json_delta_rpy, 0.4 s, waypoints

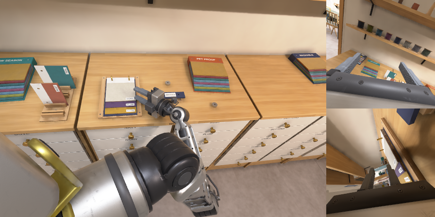R 413 -321 80, 91 39 -15, -18 3 -98, 34. L 341 273 451, 97 -22 -7, -21 -97 14, 110. Base. Camera -37 -111 622, 49 -39 -78, -51 -86 11

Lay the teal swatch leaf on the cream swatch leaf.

{"right": {"position": {"x": 38.0, "y": 36.8, "z": 26.2}, "rotation": {"roll": -16.9, "pitch": -7.4, "yaw": 15.1}}, "left": {"position": {"x": 0.5, "y": -0.1, "z": -0.2}}, "base": {"forward": -0.3, "left": 0.1, "turn_left": 0.0}}
